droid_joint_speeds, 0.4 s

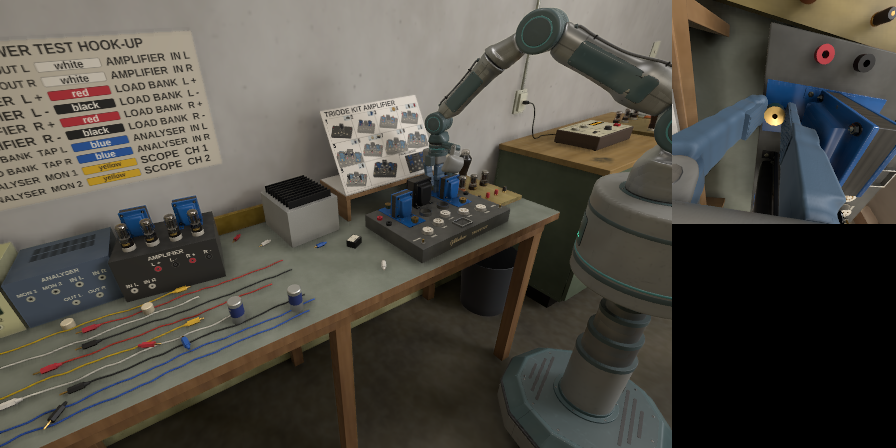R joints 0 54 86 1 43 -69, 643 6 57, -6 2 -100, -92 38 6, 22. Torso joints 253. Base. Camera 108 1128 589, 61 -63 -49, -74 -67 -7

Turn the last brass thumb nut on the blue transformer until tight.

[0.02, -0.02, 0.04, 0.16, -0.11, 1.76, 0.87, 0.000, 0.000, 0.000, 0.000]
